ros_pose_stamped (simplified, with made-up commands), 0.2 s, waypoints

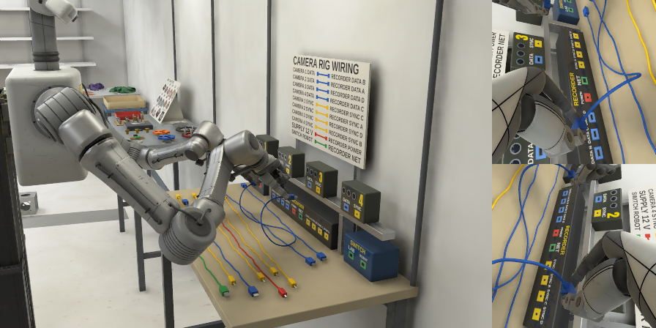R 682 -157 167, 57 -30 -77, 45 89 -1, 3, tips 16 37 134, 17 64 135, 7 48 68, -11 47 60. L 683 105 131, 58 28 -76, -43 90 0, 3, tips 17 -38 134, 18 -65 136, 7 -49 68, -11 -46 60. Base. Camera 57 -1441 652, 35 90 -27, 93 -36 0
right_pose: {position: {x: 0.6815, y: -0.1573, z: 0.1665}, orientation: {x: 0.218, y: 0.914, z: -0.083, w: 0.332}}
right_gripper: {position: 0.0030}
right_thumb: {thumb_x: 0.0164, thumb_y: 0.0371, thumb_z: 0.1338}
right_index: {index_x: 0.0174, index_y: 0.0643, index_z: 0.1353}
right_middle: {middle_x: 0.0071, middle_y: 0.0484, middle_z: 0.0677}
right_ring: {ring_x: -0.0107, ring_y: 0.0468, ring_z: 0.0603}
left_pose: {position: {x: 0.6829, y: 0.1047, z: 0.1314}, orientation: {x: -0.205, y: 0.916, z: 0.076, w: 0.336}}
left_gripper: {position: 0.0027}
left_thumb: {thumb_x: 0.0165, thumb_y: -0.0380, thumb_z: 0.1338}
left_index: {index_x: 0.0175, index_y: -0.0651, index_z: 0.1355}
left_middle: {middle_x: 0.0072, middle_y: -0.0486, middle_z: 0.0677}
left_ring: {ring_x: -0.0107, ring_y: -0.0465, ring_z: 0.0599}
base: {forward: 0.0000, left: 0.0000, turn_left: 0.000}

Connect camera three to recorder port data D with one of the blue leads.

right_pose: {position: {x: 0.6814, y: -0.1108, z: 0.1745}, orientation: {x: 0.151, y: 0.928, z: -0.054, w: 0.336}}
right_gripper: {position: 0.0000}
right_thumb: {thumb_x: 0.0203, thumb_y: 0.0737, thumb_z: 0.1161}
right_index: {index_x: 0.0239, index_y: 0.0292, index_z: 0.1163}
right_middle: {middle_x: 0.0071, middle_y: 0.0484, middle_z: 0.0676}
right_ring: {ring_x: -0.0107, ring_y: 0.0469, ring_z: 0.0603}
left_pose: {position: {x: 0.6826, y: 0.0839, z: 0.1294}, orientation: {x: -0.138, y: 0.929, z: 0.047, w: 0.339}}
left_gripper: {position: 0.0000}
left_thumb: {thumb_x: 0.0212, thumb_y: -0.0733, thumb_z: 0.1164}
left_index: {index_x: 0.0237, index_y: -0.0291, index_z: 0.1165}
left_middle: {middle_x: 0.0072, middle_y: -0.0486, middle_z: 0.0676}
left_ring: {ring_x: -0.0107, ring_y: -0.0457, ring_z: 0.0605}
base: {forward: 0.0000, left: 0.0001, turn_left: 0.000}
